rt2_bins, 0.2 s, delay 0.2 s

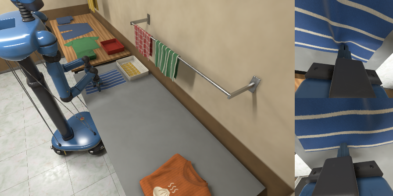R 341 -94 14, 3 0 -100, 100 2 3, 0. L 336 148 14, 3 0 -100, -100 -1 -3, 2. Base. Camera 129 -1434 1133, 35 62 -70, 87 -50 -1

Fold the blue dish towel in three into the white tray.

0 128 128 131 128 128 128 254 128 128 128 128 128 128 255 128 128 128
